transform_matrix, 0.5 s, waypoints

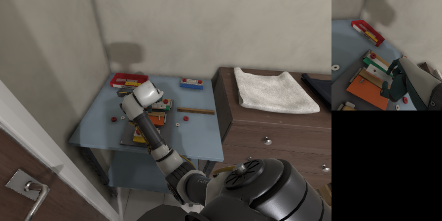R 522 -350 87, 7 -8 -99, 71 -70 11, 12, tips 18 28 107, 19 64 109, 6 45 63, -10 42 56, -22 42 51. Base. Head -39 44. Camera 70 -55 611, 53 -45 -72, -63 -77 2
matrix: 0.702 0.708 0.075 0.522 0.712 -0.698 -0.076 -0.350 -0.002 0.106 -0.994 0.087; gripper: 0.012; thumb: 0.018 0.028 0.107; index: 0.019 0.064 0.109; middle: 0.006 0.045 0.063; ring: -0.010 0.042 0.056; little: -0.022 0.042 0.051
base: 0.000 0.000 0.000
head: -0.688 0.771

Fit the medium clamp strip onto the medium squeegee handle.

matrix: 0.714 0.696 0.072 0.524 0.700 -0.710 -0.076 -0.335 -0.002 0.105 -0.994 0.080; gripper: 0.000; thumb: 0.018 0.035 0.104; index: 0.019 0.055 0.104; ring: -0.011 0.043 0.056; little: -0.021 0.042 0.051
head: -0.686 0.772
